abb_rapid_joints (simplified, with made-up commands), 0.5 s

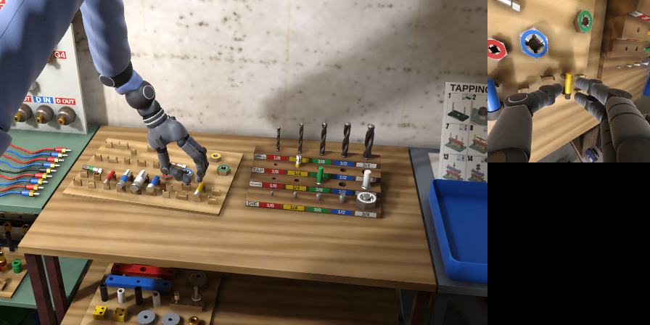R joints -23 134 -42 108 -45 15 -110, 296 -916 72, -39 -30 -87, -70 -52 49, 21, tips 0 -22 177, 15 21 178, -15 21 178. Torso joints 663. Base. Camera -827 -118 967, 64 -56 -53, -66 -76 1
MoveAbsJ [-22.5,134.5,-41.9,107.6,-45.0,14.7,-110.3], v10, fine, tool0;
g_MoveTo 20.6;
Set_thumb [0.0,-22.2,176.7];
Set_index [15.2,20.8,178.0];
Set_middle [-15.2,21.0,178.4];
Set_torso [662.8];
Set_base [0.0,0.0,0.0];

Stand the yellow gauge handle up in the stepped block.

MoveAbsJ [-23.5,132.6,-42.5,106.9,-44.1,13.0,-111.0], v60, fine, tool0;
Set_thumb [0.0,-22.5,176.8];
Set_index [15.2,21.4,178.7];
Set_middle [-15.2,20.9,178.6];
